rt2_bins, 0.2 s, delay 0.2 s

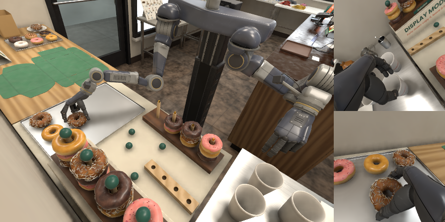R 653 -272 26, 30 40 -87, 79 -62 -1, 86, tips 15 -5 125, 24 96 125, 6 97 126, -9 40 61, -21 39 55. L 375 485 258, 0 0 -100, -100 0 0, 39, tips 15 -20 125, 24 -74 125, 6 -74 125, -10 -40 66, -21 -39 59. Base. Camera 868 415 689, -60 -42 -68, -64 76 9

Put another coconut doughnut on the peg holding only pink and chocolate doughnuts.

0 115 145 151 128 128 128 70 128 128 128 128 128 128 128 128 128 127 129 128 128 129 126 128 128 128 128 128 128 150 128 128 128 128 128 128 128 128 128 128 128 128 128 128 128 128 128 128
